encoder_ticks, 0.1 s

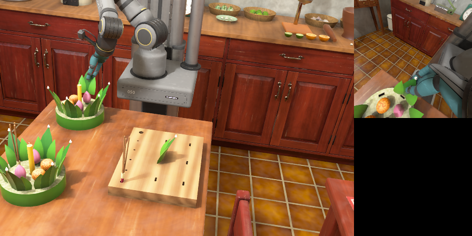R joints 109 48 103 137 -61 92 -146, 274 -174 122, 34 -37 -86, -94 -7 -34, 0, tips 12 34 105, 18 48 105, 3 46 106. Torso joints 513. Camera 1451 230 678, -87 -6 -49, -12 99 9
3285,2589,3215,3607,1349,3089,389,0,12,34,105,18,48,105,3,46,106,513

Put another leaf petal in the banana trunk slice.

3291,2594,3212,3614,1341,3077,396,0,12,38,104,17,45,104,4,44,105,513
